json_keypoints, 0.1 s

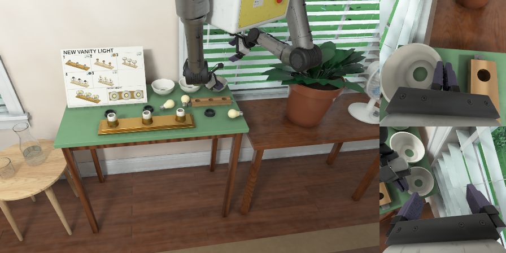R 268 -258 230, 72 19 -67, 64 -56 53, 94. L 247 -163 49, -27 -72 -63, -84 49 -20, 6. Base. Camera -715 850 874, 60 -50 -63, -63 -78 2
{"right": {"points": [181.4, -280.3, 310.2, 231.2, -225.5, 199.9, 303.9, -289.7, 259.8]}, "left": {"points": [279.3, -75.6, 125.5, 235.9, -156.2, 46.8, 257.5, -168.8, 52.0]}, "base": [0.0, 0.0, 0.000]}

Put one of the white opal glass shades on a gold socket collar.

{"right": {"points": [181.7, -280.3, 310.2, 231.5, -225.5, 200.0, 304.3, -289.6, 259.9]}, "left": {"points": [280.2, -75.2, 129.8, 239.2, -157.3, 51.9, 256.1, -167.1, 56.0]}}
